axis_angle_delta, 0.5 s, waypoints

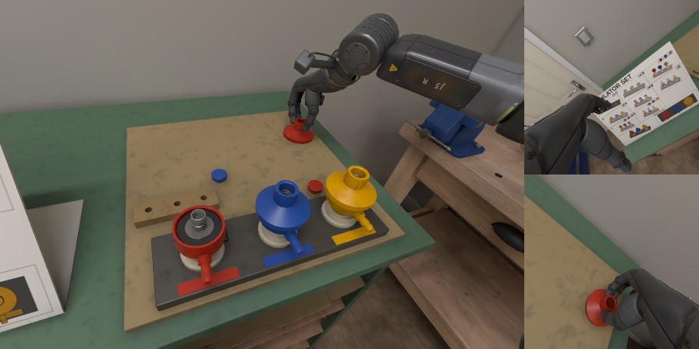R 635 -327 51, 0 0 -100, 100 6 0, 25, tips 15 25 125, 24 64 126, 6 66 126, -10 40 66, -21 39 59. L 329 401 333, 0 0 -100, -100 0 0, 96, tips 15 12 123, 21 -106 124, 4 -106 125, -13 -107 122, -28 -104 102. Base. Head -22 30. Camera 204 -33 345, 66 -32 -68, -36 -93 9

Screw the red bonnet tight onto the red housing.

right position: 0.0 -0.1 0.8; gripper: 0.9; thumb: 0.1 1.1 -0.3; index: -0.1 -0.4 -0.2; middle: 0.0 -0.6 -0.2; ring: 0.0 0.0 -0.5; little: 0.1 0.2 -0.5
left position: 0.0 0.0 0.0
base: 0.0 0.0 0.0
head: 0.1 0.0
